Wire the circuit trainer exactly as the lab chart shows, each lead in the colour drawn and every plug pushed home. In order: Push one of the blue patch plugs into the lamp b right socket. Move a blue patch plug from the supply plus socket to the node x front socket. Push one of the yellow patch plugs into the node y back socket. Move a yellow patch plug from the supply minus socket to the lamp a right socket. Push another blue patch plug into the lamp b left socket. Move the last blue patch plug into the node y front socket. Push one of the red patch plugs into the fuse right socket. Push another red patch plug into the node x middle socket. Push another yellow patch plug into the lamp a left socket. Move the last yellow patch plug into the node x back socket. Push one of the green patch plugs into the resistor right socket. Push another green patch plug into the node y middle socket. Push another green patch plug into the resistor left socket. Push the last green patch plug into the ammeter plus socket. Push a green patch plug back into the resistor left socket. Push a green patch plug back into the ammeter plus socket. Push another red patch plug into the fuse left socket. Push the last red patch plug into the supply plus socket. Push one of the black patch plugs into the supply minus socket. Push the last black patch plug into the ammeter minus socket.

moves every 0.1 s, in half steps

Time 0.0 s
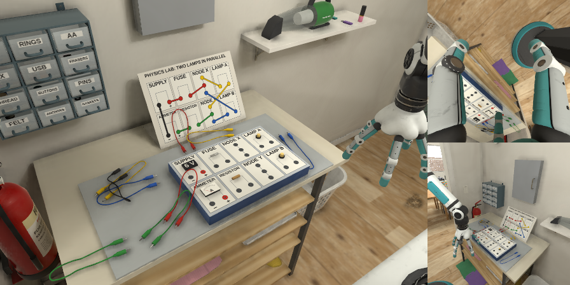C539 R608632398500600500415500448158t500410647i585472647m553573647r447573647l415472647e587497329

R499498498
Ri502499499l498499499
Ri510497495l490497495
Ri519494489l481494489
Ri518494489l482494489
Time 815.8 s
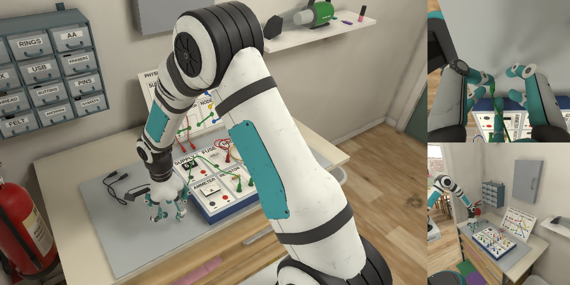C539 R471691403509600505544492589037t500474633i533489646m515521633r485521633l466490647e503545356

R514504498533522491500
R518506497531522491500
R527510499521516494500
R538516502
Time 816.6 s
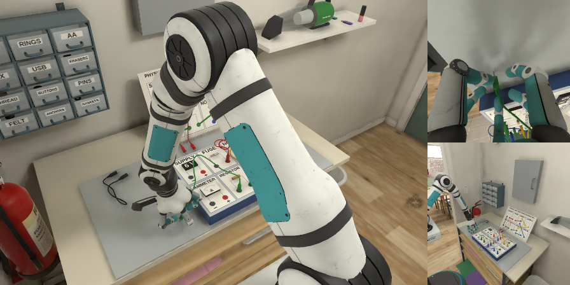C539 R478695404517596524556471578037t500474633i533489646m515521633r485521633l467490647e501545353

hold
hold
hold
hold
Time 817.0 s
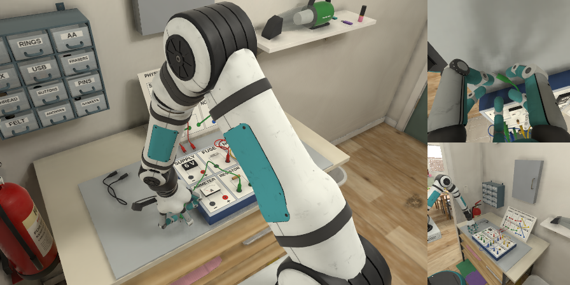C539 R478695404517596524556471578037t500474633i533489646m515521633r485521633l467490647e501545354

R504498501
hold
hold
hold
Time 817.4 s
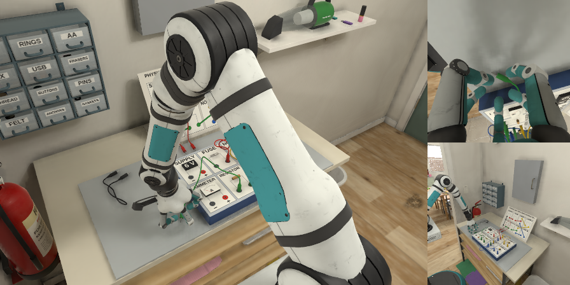C539 R479695404517596524556471578037t500474633i533489646m515521633r485521633l467490647e501545354

hold
hold
hold
hold
R502500499496470495500
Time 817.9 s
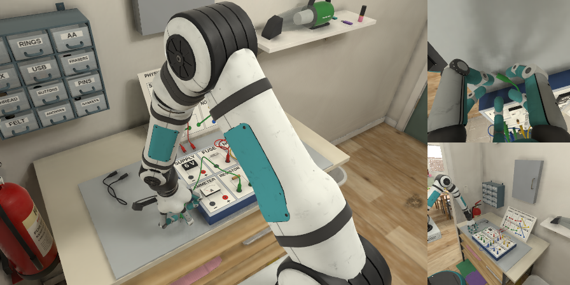C539 R479695404517596524556471578037t500474633i533489646m515521633r485521633l467490647e501545354

R502500499490442488500
R502498499489430484500
R502498499489430484500
R502498499489430484500
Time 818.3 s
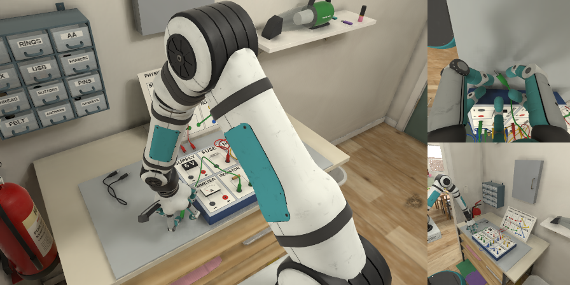C539 R479695404516596524511474596037t500474633i533489646m515521633r485521633l467490647e501545354

R502498499489428482500
R504498499489428482500
R504498499489430484500
R502498501491430484500
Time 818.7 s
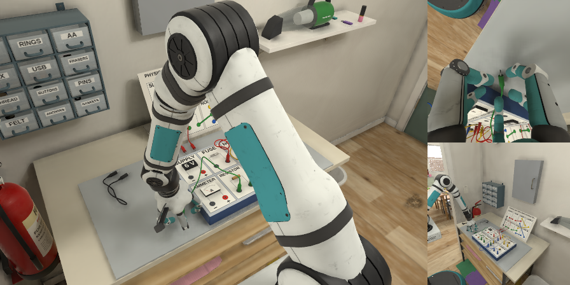C539 R479695404515596525458483589037t500474633i533489646m515521633r485521633l467490647e502545353

R502498501491430484500
R502500499491430484500
R502498499491430482500
R502498499491428482500
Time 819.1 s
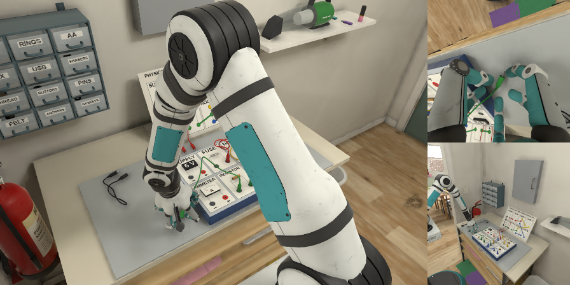C539 R479695405514596526418497556037t500474633i533489646m515521633r485521633l467490647e502545353

R502498499491428484500
R504498499491430484500
R504498501491430482500
R502498501491430482500
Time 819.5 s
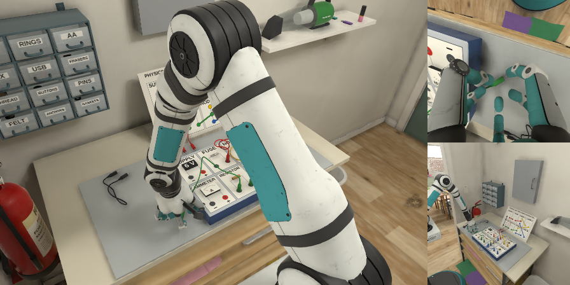C539 R479695405512596526401509513037t500474633i533489646m515521633r485521633l467490647e502544353

R502498499493430483500
R502498499493430483500
R502498499493430481500
R502498501493430481500
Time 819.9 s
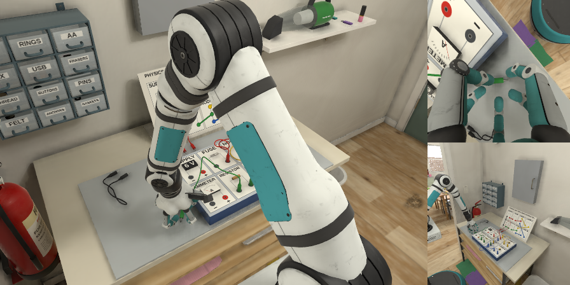C539 R479695405511596527413523456037t500474633i533489646m515521633r485521633l467490647e502544353

R502500499493428481500
R504498499493428483500
R504498501493432483500
R505500511494446485500
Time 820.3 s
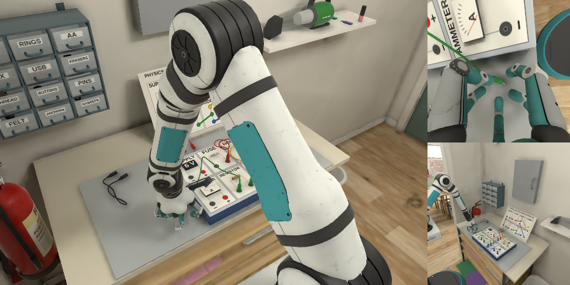C539 R479695405510596527451529418037t500474633i533489646m515521633r485521633l467490647e503544353

R503502520497462490500
R504500515499480496500
R504498505499494498500
R502498499
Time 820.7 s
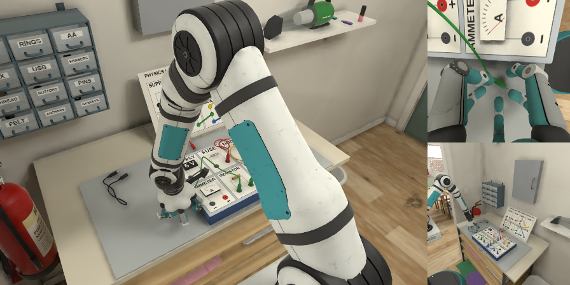C539 R479695408510596527468529410037t500474633i533489646m515521633r485521633l467490647e503545355

hold
hold
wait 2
R501498498
hold
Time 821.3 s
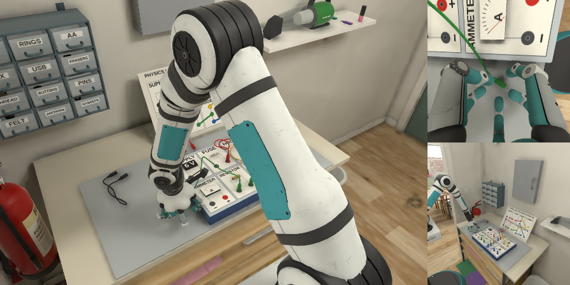C539 R479695408510596527468529410037t500474633i533489646m515521633r485521633l467490647e503545355

hold
hold
R501498498500478500500
R501500496500458500500
R500500494501452502500
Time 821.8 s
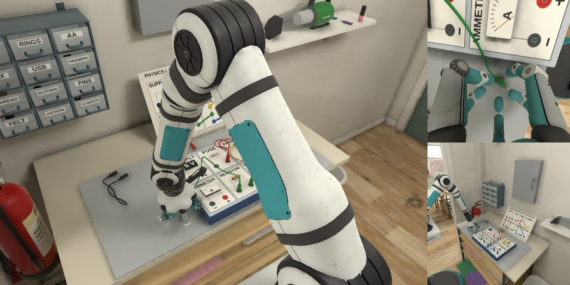C539 R479695407506596529482529406037t500474633i533489646m515521633r485521633l467490647e504544355

R501502496501454502500
R501500498500470500500
hold
hold
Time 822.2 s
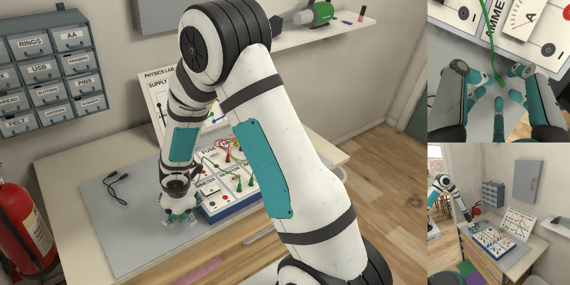C539 R478696407499596529503529404037t500474633i533489646m515521633r485521633l467490647e505543355

hold
R502500499501506502500
R502502499500512500500
hold
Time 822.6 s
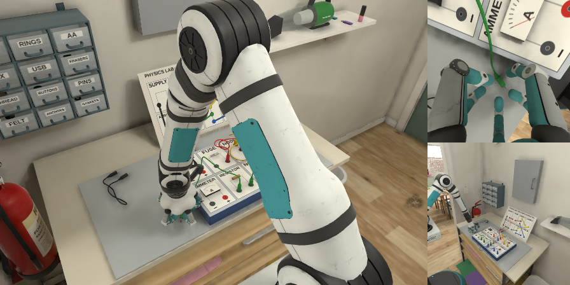C539 R478696407500596529499529404037t500474633i533489646m515521633r485521633l467490647e505544355

hold
R502498499
hold
Ri498500500l502500500
hold
Ri496501499l504501499
Rl504501499
Ri496502499l504501499
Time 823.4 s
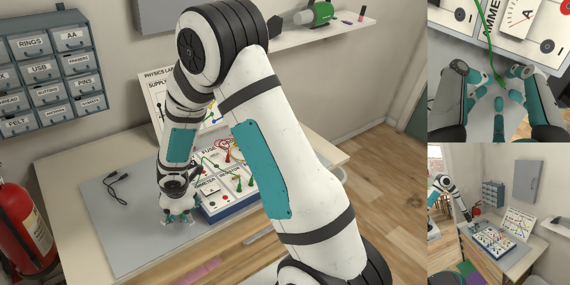C539 R478696407501596529498529404037t500474633i530490646m515521633r485521633l470490646e504544355

Ri496502499l504501499
Rl504501499
Ri496501499l504501499
Ri496501498l504501499
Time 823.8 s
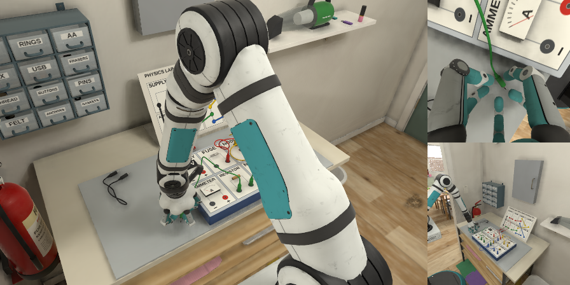C539 R478696407501596529498529404037t500474633i526492645m515521633r485521633l474491645e504544355

Rl504501498
Ri496501498l504501498
Ri496501498l504502498
Rl503502498
Rl503501499
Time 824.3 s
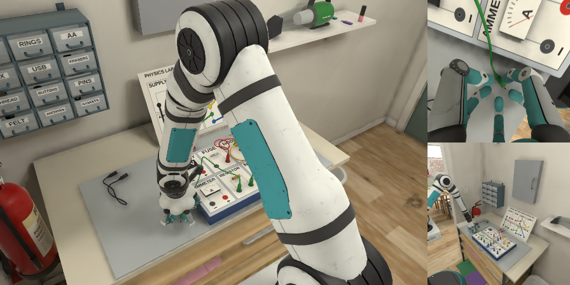C539 R478696407501596529498529404037t500474633i521493642m515521633r485521633l479493643e504544355

R502508499i498501499l503501499
R502518499
R504520499l503501499
R504518499i498501500
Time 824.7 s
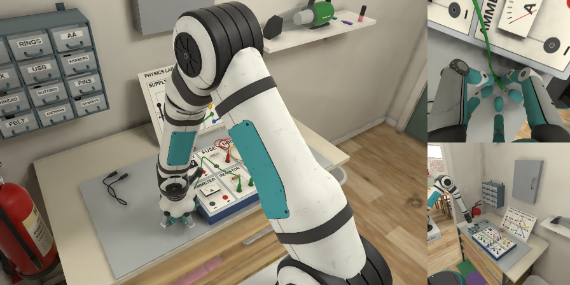C539 R478699407501596529498529404037t500474633i519494641m515521633r485521633l482494642e503546357

R502512499l503501499
R502508499
R502504499i498501499l503501499
R502502499i498501499
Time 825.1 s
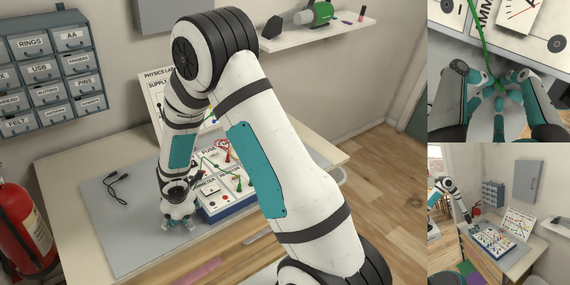C539 R478702407501596529498529404037t500474633i517495641m515521633r485521633l485495641e502548358

R502500499i498501499l502501499
R502500499i498500499l502501499
Ri498500499l502501499
R502500499i498500499l502501499
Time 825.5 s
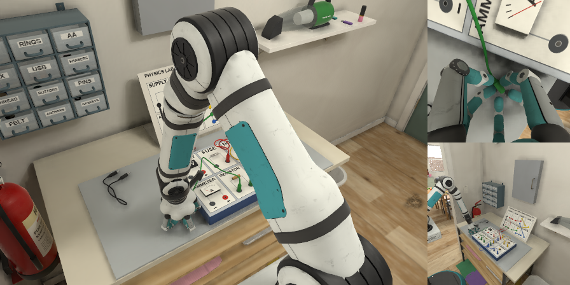C539 R478702407501596529498529404037t500473633i516495640m515521633r485521633l487496640e502548358

Rl502501499
R502500499l502500499
Rl502500499
R502500499l503500499
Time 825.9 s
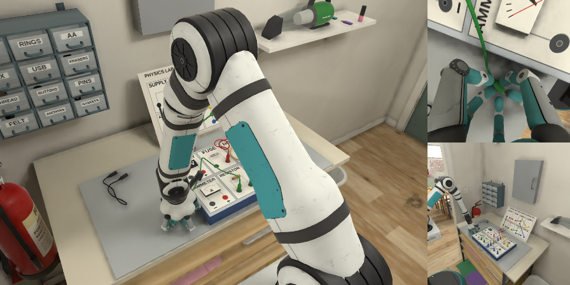C539 R478702407501596529498529404037t500473633i515495640m515521633r485521633l489497639e502548358

Rl503500498
hold
Rl502500499
Ri498501500
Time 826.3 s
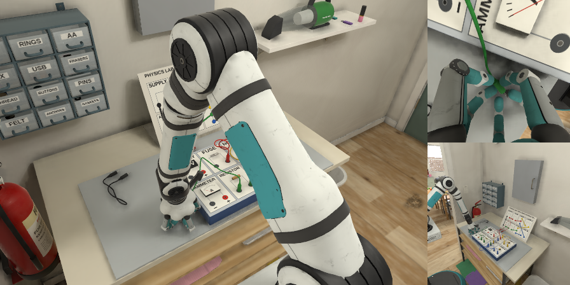C539 R478703407501596529498529404037t500473633i515495640m515521633r485521633l490497638e502548358

Rl501500500
hold
hold
R504502499t500501501
